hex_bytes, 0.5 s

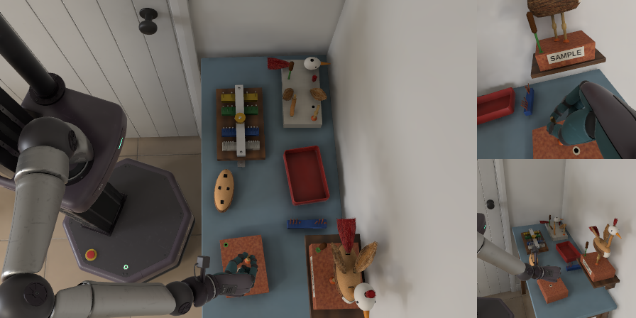R 23 1237 130, 28 68 68, 92 0 -39, 0, tips 15 38 125, 16 56 126, 7 45 66, -10 42 59, -21 41 54. Base. Camera 2178, 0 95 31, 100 0 0

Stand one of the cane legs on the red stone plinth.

7F9802803800800800FFF7FD80F7FF800800800800800800800800800800800800800800800
